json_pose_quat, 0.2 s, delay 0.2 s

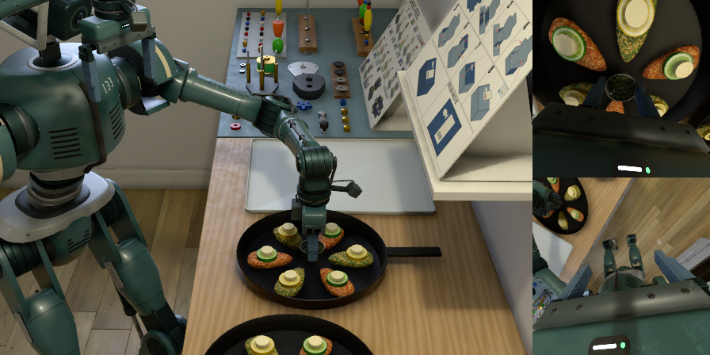R 346 -67 475, 0 0 -100, 0 -100 0, 110. L 536 231 46, 0 0 -100, 63 -77 0, 51. Base. Camera 1304 -783 1014, -56 63 -53, 75 66 -1
{"right": {"position": [0.346, -0.067, 0.475], "rotation": [0.000, 1.000, 0.000, 0.000], "gripper": 0.110}, "left": {"position": [0.536, 0.231, 0.046], "rotation": [0.000, 0.942, 0.336, 0.001], "gripper": 0.051}, "base": [0.000, 0.000, 0.000]}

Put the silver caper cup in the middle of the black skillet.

{"left": {"position": [0.535, 0.231, 0.039], "rotation": [0.000, 0.940, 0.340, 0.001], "gripper": 0.062}}
